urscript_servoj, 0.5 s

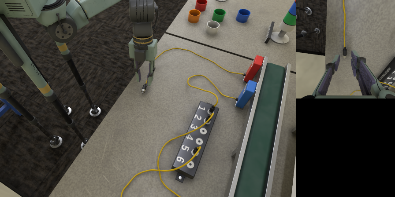R joints -41 100 69 122 70 90 -163, 582 -194 61, 2 -22 -98, 98 -20 6, 32. Torso joints 571. Camera 633 -666 634, -5 55 -83, 100 6 -1
servoj([-0.7090, 1.7399, 1.2012, 2.1254, 1.2225, 1.5664, -2.8528])
rq_move(187)
set_torso([0.571])

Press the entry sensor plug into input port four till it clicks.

servoj([-0.7187, 1.7072, 1.2654, 2.1629, 1.2824, 1.5235, -2.8565])
